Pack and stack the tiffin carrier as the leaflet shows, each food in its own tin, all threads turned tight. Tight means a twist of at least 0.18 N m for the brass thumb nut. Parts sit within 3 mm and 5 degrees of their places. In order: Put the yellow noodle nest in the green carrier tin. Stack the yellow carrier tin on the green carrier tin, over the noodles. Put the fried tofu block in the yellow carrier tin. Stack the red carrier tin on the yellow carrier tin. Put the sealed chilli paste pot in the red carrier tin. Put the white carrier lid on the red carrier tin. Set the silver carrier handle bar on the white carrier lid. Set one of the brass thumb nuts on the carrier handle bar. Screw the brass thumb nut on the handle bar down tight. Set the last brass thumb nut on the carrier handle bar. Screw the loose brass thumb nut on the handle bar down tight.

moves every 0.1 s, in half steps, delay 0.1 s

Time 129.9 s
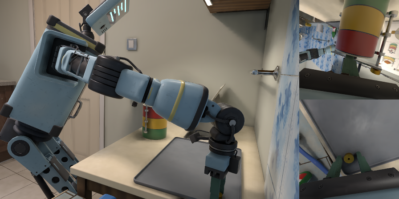C510 R550587372500600500557500582033e477510380 L502546501542523412590500543000e452529622

hold
R503502499
hold
hold
R500478500
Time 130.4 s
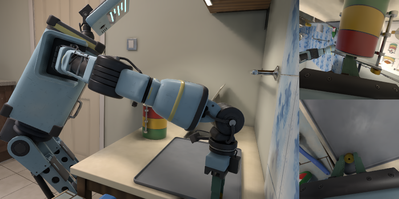C510 R550587372500600500557500582025e477510380 L502546501542523412590500543000e452529622

R497454503e488474486
R491430516
R483420534
R478420553
R471430568
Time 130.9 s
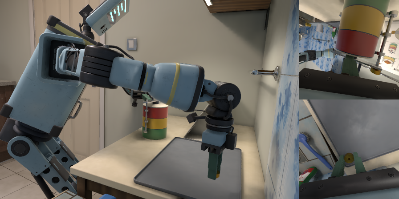C510 R547569379501600499557500582025e471503374 L502546501542523412590500543000e452529622

R468440577
R464450585
R463456589501500503500
R461462592
R461466592
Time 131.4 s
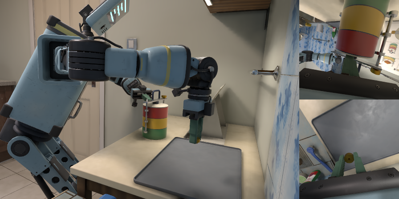C510 R538556399501600499557500582025e466501372 L502546501542523412590500543000e452529622

R461468594e507488503
R460472596e514486508
R459474598
R458476595
R459478593
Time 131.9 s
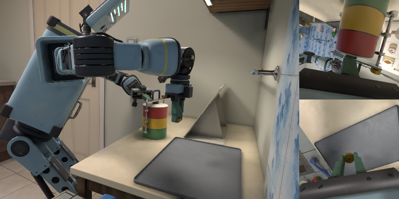C510 R527548424501600499557500582025e469498373 L502546501542523412590500543000e452529622

R460478596
R460478596499500502500
R461478594e545480536
R461478594
R461478594
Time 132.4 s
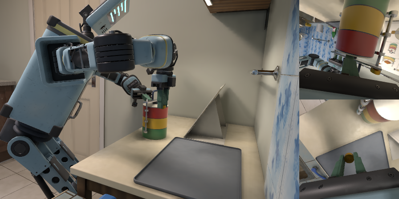C510 R514541452500600499557501582025e482494384 L503546501542523412590500543000e452529622

R460478596
R461478592
R464478585e545478562 L502520501
R473484565e533480551
R481490544e521484537
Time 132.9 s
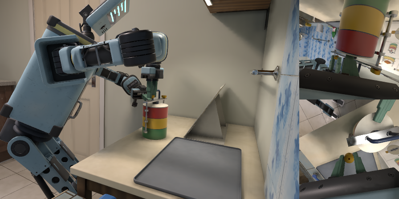C510 R504535475500600499557501582025e494489400 L502547501542523412590500543000e452529622

R491496522
L504518502
hold
hold
R502500501
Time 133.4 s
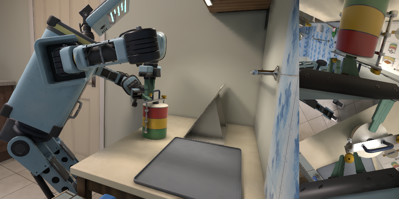C510 R502534478500600500557500582025e496488402 L503546501542523412590500543000e452529622

R498502504
R496504505
R493506506
R493508506
R496508505
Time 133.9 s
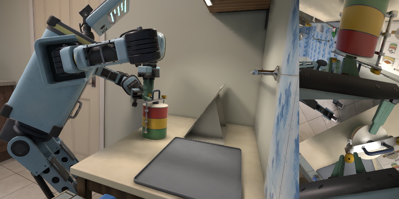C510 R501535479500600500557500582025e496488403 L503546501542523412590500543000e452529622

R497508503
R499510502
R499510502
R502512501
R502512501
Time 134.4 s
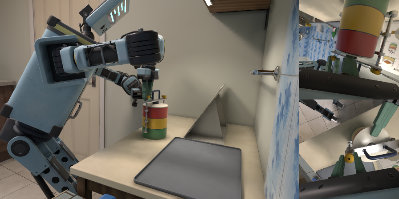C510 R500538480500600500557501582025e497489404 L503546501542523412590500543000e452529622

R503512499
R503510499
R500512500
R502512501
R502500501
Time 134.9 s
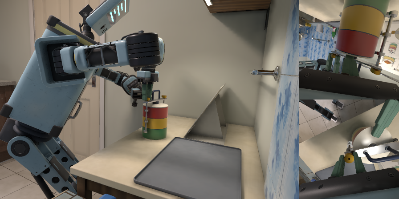C510 R500540480500600500557500582025e497490404 L502546501542523412590500543000e452529622

hold
hold
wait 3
R502502501500538500500 L502520501
R502502501500574500500
R502502501500590500500
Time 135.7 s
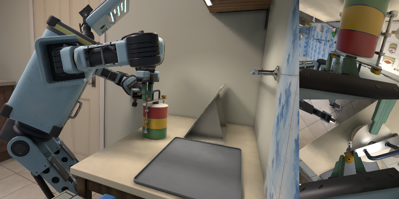C510 R500540480500600500577500564025e497490403 L502546501542523412590500543000e452529622

R502502501500578500510
R502502501500510500509e499492502
R503502499500436500500
R503500499500402500500
R503500499502396501500
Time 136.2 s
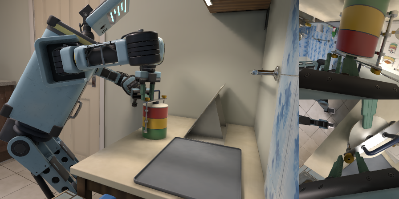C510 R500540480500600500570500571034e497490403 L502546501542523412590500543000e452529622

R502500501502394501500
R503502499500396500500e501504503
R503502499500396500500
R502500501499394502500
R500502500499396502500
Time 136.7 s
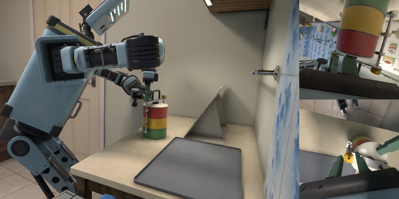C510 R500540480500600500479500598034e497493404 L502546501542523412590500543000e452529621

R503502499502396501500e500506500
R503502499502396501500
R500500500502394501500 L504518502
R500500500500396500500e501504503
R503500499500396500500
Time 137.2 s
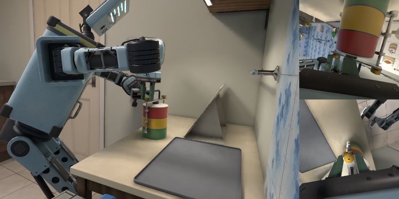C510 R500540480500600500411500547034e497495404 L503546501542523412590500543000e452529622

R503502499500394500500
R502502501502394501500e501508503
R502500501502396501500
R502500501500396500500
R502502501500394500500e502502505
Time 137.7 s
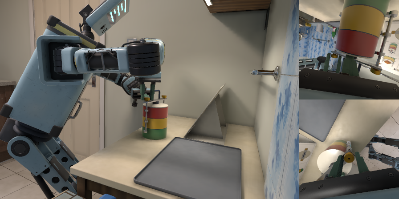C510 R500540480500600500417500444034e498497404 L503546501542523412590500543000e452529622

R502502501500396500500
R503500499502396501500
R501500498502394501500
R503500499500394500500e500500500
R502502501500396500500
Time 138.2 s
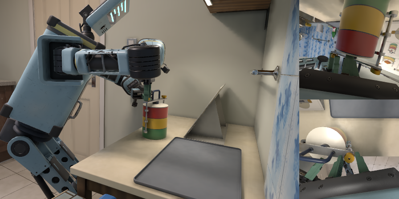C510 R500540480500600500500500400034e498498404 L503546501542523412590500543000e452529622

R502502501502396501500
R500502500501396503500
R501500498500396500500e501504503 L502520501
R503500499500402500500
R503500499502440501500 L501518503
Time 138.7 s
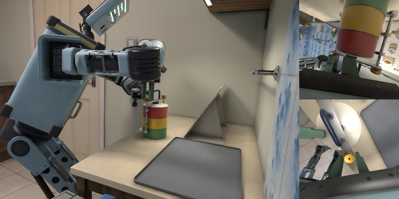C510 R500540480500600500577500436034e498500405 L503546501542523412590500543000e452529622

R502502501502478501500
R502502501500496500500
hold
R502500501500504500482
R501500498500520500500
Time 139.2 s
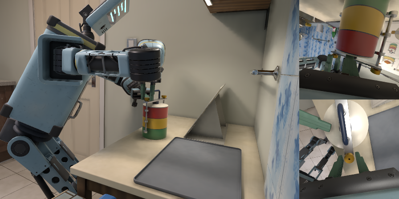C510 R500540480500600500587500450034e498500405 L502547501542523412590500543000e452529622

R501500498500542500500
R501500498500572500500e498488499
R500500500498596499500
R500502500498608499500
R500502500500610500500
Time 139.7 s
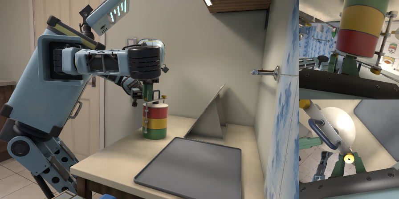C510 R501540480500600500534500406026e498499404 L502547501542523412590500543000e452529622

R500502500500608500500e499492502
R500502500499608502500
R500502500499610502500
R500502500497610501500
R499502502498610499500e500488500
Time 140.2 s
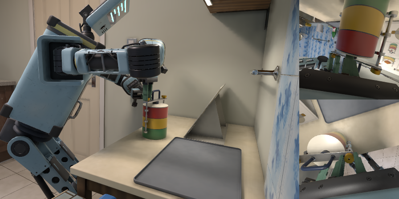C510 R500540480500600500438500422026e498498404 L502547501542523412590500543000e452529622

R501502503498608499500
R501502503499608502500
R501502503500610500500
R501502503500610500500e499490502
R501502503500610500500
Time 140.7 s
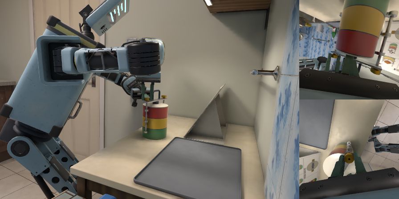C510 R500540480500600500400500501026e497496404 L502547501542523412590500543000e452529622

R504502502500608500500
R504502502500610500500e499492502
R502502501500610500500
R502502501500608500500
R502502501500610500500e498490499
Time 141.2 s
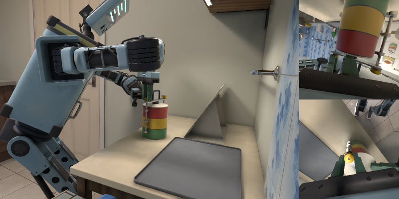C510 R500540480500600500458500591025e497494403 L502547501542523412590500543000e452529622

R502502501498610499500
R502502501498610499500
R502502501498608499500
R502502501500608500500e498490499
R502502501500608500500
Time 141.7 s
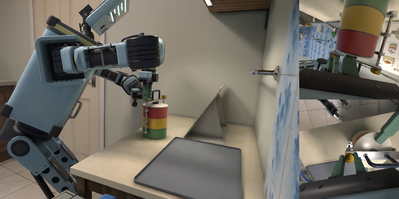C510 R500540480500600500555500583025e497491403 L502547501542523412590500543000e452529622

R502502501498610499500
R502502501498596499510
R502502501500520500509e499494502
R502502501500442500500
R503500499502402501500
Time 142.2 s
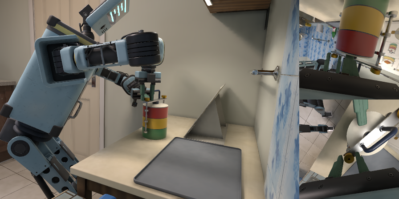C510 R500540480500600500583500557034e497490403 L502547501542523412590500543000e452529622

R503502499501394503500 L503520499
R503500499500394500500e501504498
R502500501500394500500
R500500500500394500500
R502500501501396503500 L503518503
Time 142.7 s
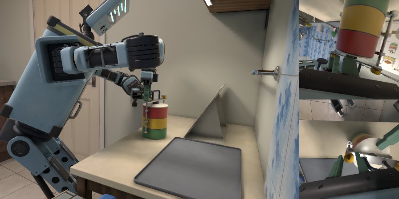C510 R500540480500600500498500600034e497493403 L502546501542523412590500543000e452529622

R503500499501396503500e500504500
R503500499500396500500 L502518501
R500502500500396500500
R500502500502394501500
R502500501502394501500e501504503
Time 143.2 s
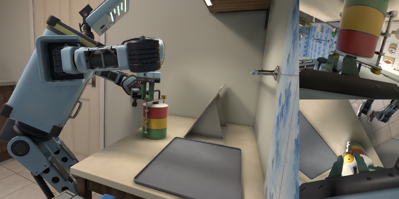C510 R500540480500600500416500555034e497495404 L502547501542523412590500543000e452529622

R503502499500396500500
R502500501500396500500
R502500501502396501500e500504500
R502502501502394501500
R503502499500396500500
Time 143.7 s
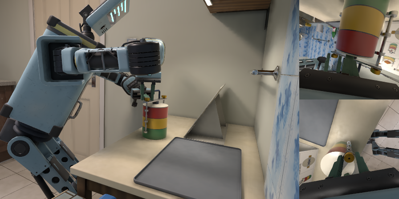C510 R500540480500600500408500461034e498496404 L502546501542523412590500543000e452529622

R503500499500396500500
R502500501502396501500e500502500
R500500500502396501500
R501502498500394500500
R503502499500394500500
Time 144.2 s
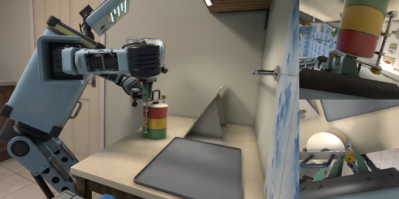C510 R500540480500600500471500404034e498498404 L502547501542523412590500543000e452529622

R502502501502394501500e500504500
R502500501502394501500
R501500498502396501500
R502500501500396500500e501502503
R502502501500402500500
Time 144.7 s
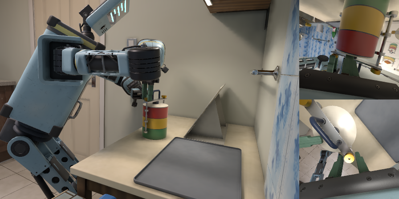C510 R500540480500600500570500429034e498500404 L502546501542523412590500543000e452529622

R502502501500438500500
R501502498500478500500
L502520501
hold
R502500501500504500482
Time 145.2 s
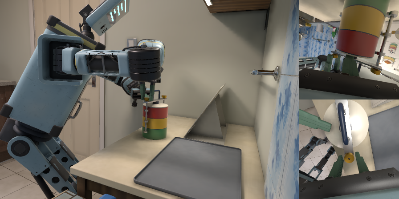C510 R500540480500600500587500451034e498500405 L502547501542523412590500543000e452529622

R502500501500520500500
R503502499500542500500
R502502501500572500500
R502502501500596500500e499492497 L504520502
R502502501500606500500
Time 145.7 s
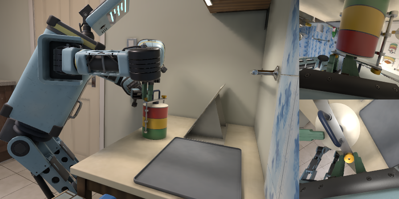C510 R500540480500600500553500415026e498499404 L502546501542523412590500543000e452529622

R502502501500608500500
R502502501499610502500
R502502501497608501500e501490503
R502502501498608499500
R502502501498608499500 L504518502
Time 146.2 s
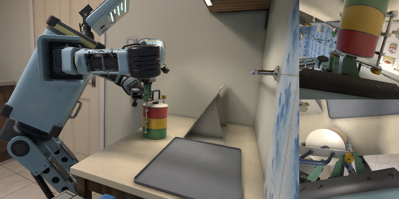C510 R500540480500600500455500411026e498498404 L502546501542523412590500543000e452529622

R502502501498608499500e500492500
R502502501500610500500
R502502501500610500500
R502502501500610500500e499494502
R502502501498608499500
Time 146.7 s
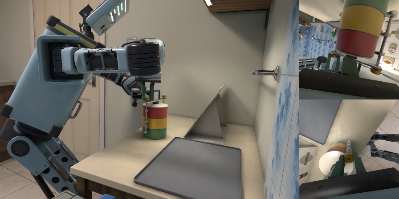C510 R500540480500600500400500490026e497496404 L503546501542523412590500543000e452529622

R502502501498610499500e499488497
R504502502500608500500
R504502502500610500500
R502502501500610500500
R502502501500610500500e498490499
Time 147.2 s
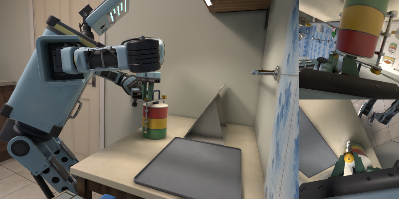C510 R500540480500600500440500580025e497494404 L503546501542523412590500543000e452529622

R502502501498610499500
R502502501498610499500
R502502501498608499500
R502502501500610500500e497488497
R502502501498608499500
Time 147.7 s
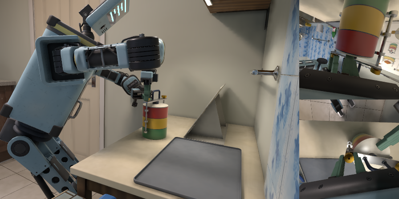C510 R500541480500600500537500593025e497492403 L503546501542523412590500543000e452529621

R502502501498610499500
R502502501498610499500
R502502501500594500510e498490499
R502502501500520500509
R503502499500442500500
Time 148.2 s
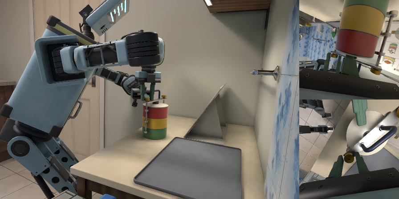C510 R500541480500600500590500543035e497490403 L503546501542523412590500543000e453529622

R503500499500404500500
R503500499500396500500
R502500501502394501500e500504500
R502502501501394503500
R503502499499396502500
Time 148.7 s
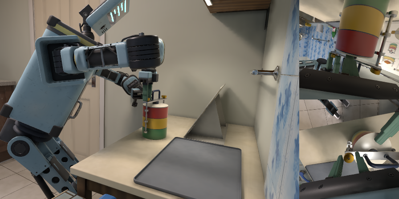C510 R500541480500600500517500598034e497492403 L503546501542523412590500543000e452529622

R500502500500396500500
R500500500502396501500e500502500 L502520501
R500502500502396501500
R503500499500396500500
R503500499500394500500 L504518502
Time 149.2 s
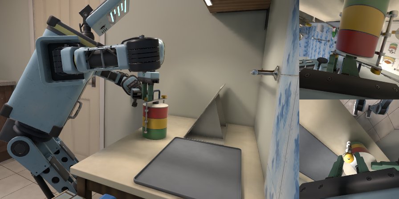C510 R500541480500600500429500570034e497494403 L502546501542523412590500543000e452529622

R502502501502394501500e500506500
R502502501502396501500
R503502499500396500500
R503502499500396500500e501504503
R502500501500394500500
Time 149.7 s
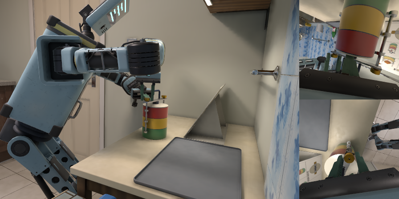C510 R500541480500600500402500480034e497496404 L503546501542523412590500543000e452529621

R502500501500396500500
R502500501502396501500
R500500500502396501500e500504500
R501500498500394500500
R503502499500396500500
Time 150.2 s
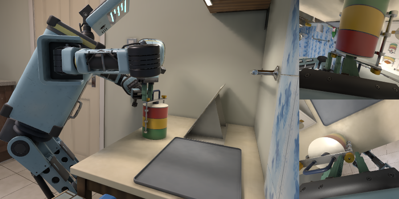C510 R500541480500600500453500411034e498498404 L503546501542523412590500543000e452529622

R502502501502396501500e500504500
R502502501502396501500
R503500499500394500500
R502500501500396500500
R500500500502394501500e499500502
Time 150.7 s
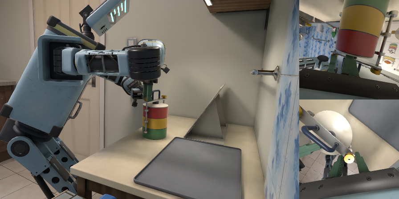C510 R500541480500600500556500417034e498500405 L503546501542523412590500543000e453529622

R501502498502404501500
R503502499500440500500
R502502501500478500500
R502500501
hold
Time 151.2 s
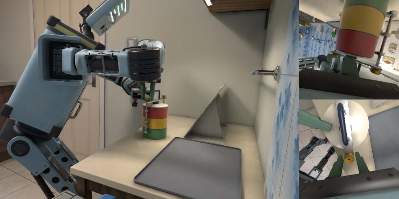C510 R500541480500600500587500451034e498500404 L503546501542523412590500543000e452529622

R503500499500504500482
R503502499500520500500
R502502501499542502500
R502502501497570501500
R502502501498594499500e501492503
R502502501500606500500
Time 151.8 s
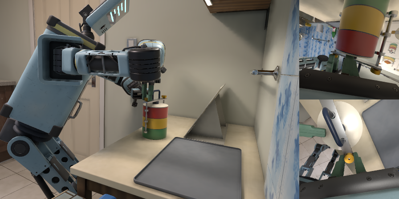C510 R500541480500600500568500427025e498500405 L503546501542523412590500543000e452529621

R502502501500610500500
R502502501498608499500e499488497
R502502501498608499500
R502502501498610499500 L501520503
R502502501498608499500
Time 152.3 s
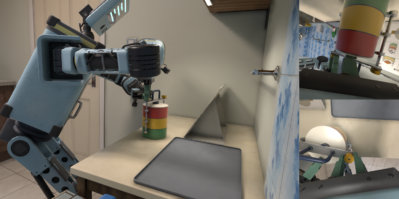C510 R500541480500600500465500406025e498498404 L503546501542523412590500543000e452529621

R502502501498610499500
R502502501498610499500e500490500
R502502501500610500500
R502502501500608500500
R502502501500610500500e499490502
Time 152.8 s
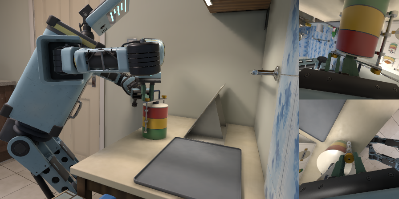C510 R500541480500600500404500471025e497496404 L502547501542523412590500543000e452529622

R502502501500608500500
R504502502498610499500
R504502502497610501500 L504518502
R504502502500610500500e499492502
R504502502500608500500
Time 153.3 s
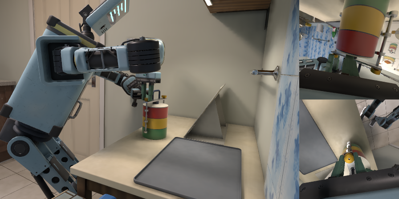C510 R500541480499600500425500567025e497495404 L502547501542523412590500543000e452529622

R504502502498608499500
R504502502498610499500e499490497
R504502502499610497500
R504502500499608497500
R504502500498610499500e499490502
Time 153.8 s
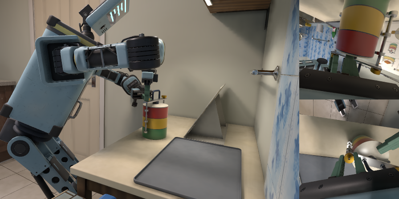C510 R500541480500600500527500596025e497492403 L502546501542523412590500543000e452529622

R504502500498610499500 L502520501
R503502499498608499500
R503502499498594499510
R503502499500522500509e499496502
R503502499500442500500
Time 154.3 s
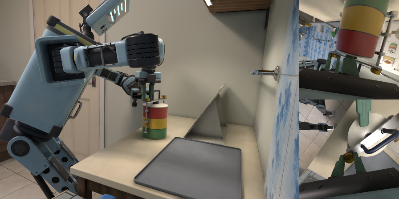C510 R500541480500600500592500539034e497491403 L502547501542523412590500543000e452529622

R502500501500402500500
R502500501500394500500e502506501
R502500501502396501500 L504518502
R503500499501396503500
R503502499499396502500e502504501
